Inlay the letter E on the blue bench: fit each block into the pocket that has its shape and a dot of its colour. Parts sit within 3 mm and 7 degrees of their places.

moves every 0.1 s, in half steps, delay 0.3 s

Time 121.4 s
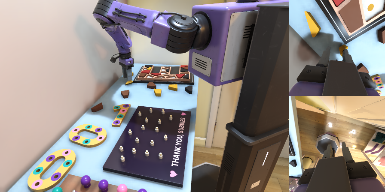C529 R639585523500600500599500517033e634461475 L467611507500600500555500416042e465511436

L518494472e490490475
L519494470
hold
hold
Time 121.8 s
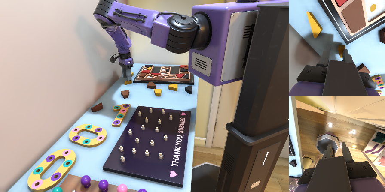C529 R639585523500600500599500517033e634461475 L467611507500600499555500416042e465511437

hold
hold
hold
L500516502500504500500
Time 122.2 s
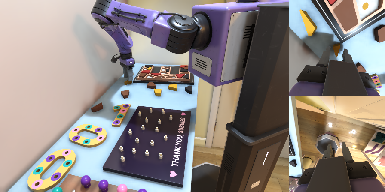C529 R639585523500600500599500517033e634461475 L469611504500600500555500416042e464510434

L500532504502506500500
L503534506
L500522504500504500460
L500510502500502500460
L500502500500500500472
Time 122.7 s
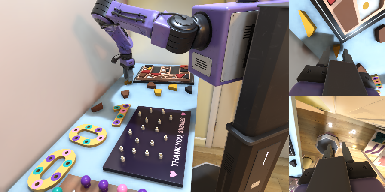C529 R639585523500600500599500517033e634461475 L469612504500600500554500416042e464511435

hold
L500498500500500500500
L500478500
L502456502500502500500
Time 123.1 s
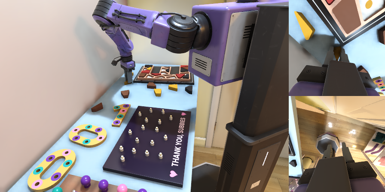C529 R639585523500600500599500517033e634461475 L469615505500600500552500415023e464512436

L519436512500512500500
L544432526500526500500
L583440551500546500500e525482536
L613452572500562500500e540492561
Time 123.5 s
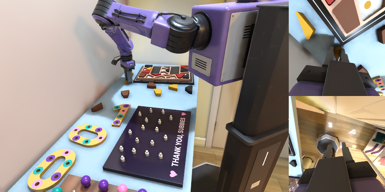C529 R639585523500600500599500517033e634461475 L469613505500600500552500415023e464511435

L639466590500572500500e556502585
L651478597500576500500e569510596
L657484598500576500500e579520601
L661488600500576500500e589528599
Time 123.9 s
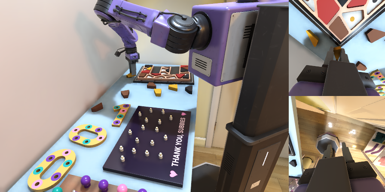C529 R639585523500600500599500517033e634461475 L479603511500600500536500407023e467507438

L661488600502578500500e597536596
L660490600502578498500
L653498595502578498500
L640508588502576498500
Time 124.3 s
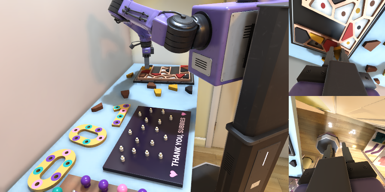C529 R639585523500600500599500517033e634461475 L501600525499600499497499400023e478510453

L615524570502564500500
L585534553502550500500
L551536532502532500500
L524530516
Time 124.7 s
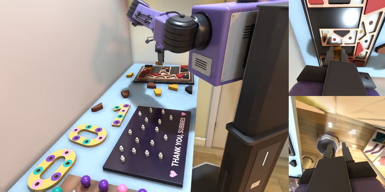C529 R639585523500600500599500517033e634461475 L524599540500600499457499410023e495517467

L507520507
hold
hold
hold
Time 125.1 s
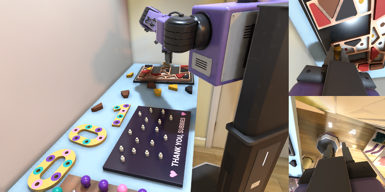C529 R639585523500600500599500517033e634461475 L536604546500600500438500421023e506524472

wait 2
L498504500
L498510500
L498514500
L500516500
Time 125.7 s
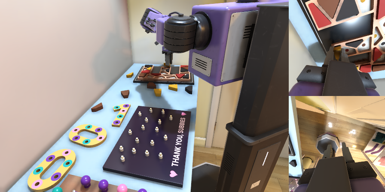C529 R639585523500600500599500517033e634461475 L536606547500600500438500422023e507525472

L500516500
L500516500
L500516500
L500512500
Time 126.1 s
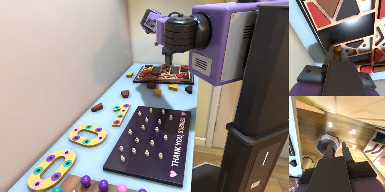C529 R639585523500600500599500517033e634461475 L536607547500600500438500422023e507526472

L500508500
hold
hold
hold
